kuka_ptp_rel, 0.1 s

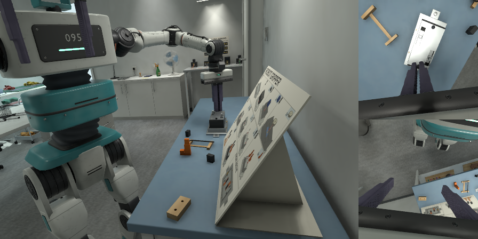R joints 127 35 -84 115 -50 101 -95, 300 -115 363, 0 0 -100, 0 100 0, 128. L joints 26 93 -39 110 88 -76 161, 346 481 74, 0 0 -100, -60 -80 0, 7. Torso joints 389. Base. Camera 811 -336 351, -62 72 -32, 78 62 -10

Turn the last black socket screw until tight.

L: PTP_REL {A1 -0.14, A2 0.05, A3 0.10, A4 -0.03, A5 0.08, A6 0.09, A7 -12.56}
L: GRIP(0.0)
